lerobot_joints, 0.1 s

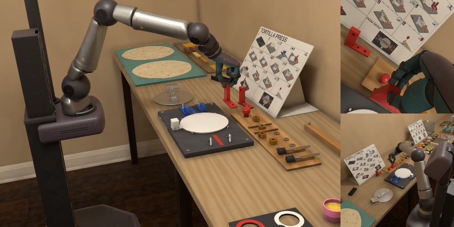R joints 36 32 1 70 28 50 -49, 606 -284 152, 0 1 -100, 100 3 0, 9, tips 15 33 124, 24 57 125, 6 57 125, -10 42 56, -22 42 51. Torso joints 581. Base. Camera 34 -1705 682, 22 90 -39, 96 -26 -7
{"j1.pos": 35.8, "j2.pos": 32.0, "j3.pos": 1.0, "j4.pos": 70.3, "j5.pos": 27.7, "j6.pos": 50.1, "j7.pos": -49.5, "grip.pos": 9, "thumb_x.pos": 15.4, "thumb_y.pos": 32.9, "thumb_z.pos": 124.0, "index_x.pos": 24.2, "index_y.pos": 57.0, "index_z.pos": 125.1, "middle_x.pos": 6.2, "middle_y.pos": 56.9, "middle_z.pos": 125.1, "ring_x.pos": -10.4, "ring_y.pos": 42.0, "ring_z.pos": 55.9, "little_x.pos": -22.1, "little_y.pos": 41.6, "little_z.pos": 50.7, "t1.pos": 581.2, "forward.pos": 0.0, "left.pos": 0.0, "turn_left.pos": 0.0}

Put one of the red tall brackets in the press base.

{"j1.pos": 43.6, "j2.pos": 34.7, "j3.pos": 1.3, "j4.pos": 65.8, "j5.pos": 29.8, "j6.pos": 54.9, "j7.pos": -55.4, "grip.pos": 0, "thumb_x.pos": 17.1, "thumb_y.pos": 49.3, "thumb_z.pos": 118.5, "index_x.pos": 22.6, "index_y.pos": 49.2, "index_z.pos": 122.2, "middle_x.pos": 5.6, "middle_y.pos": 48.4, "middle_z.pos": 121.2, "ring_x.pos": -10.6, "ring_y.pos": 42.3, "ring_z.pos": 55.8, "little_x.pos": -21.8, "little_y.pos": 41.6, "little_z.pos": 50.6, "t1.pos": 581.3, "forward.pos": 0.0, "left.pos": 0.0, "turn_left.pos": 0.0}
